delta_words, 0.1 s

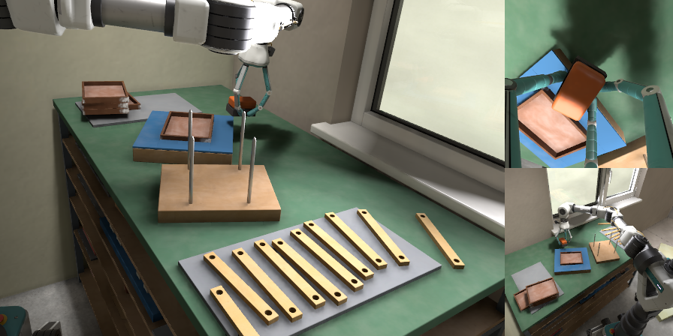R 8 402 1185, -11 99 4, 44 8 -90, 39, tips 0 -43 198, 11 13 196, -11 13 195. Base. Camera 1290, 4 44 90, 100 -8 0

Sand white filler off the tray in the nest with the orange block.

R right 2 down 28 near 2 ccw 1 close 15t500539490i505474496m495475496 B500500500
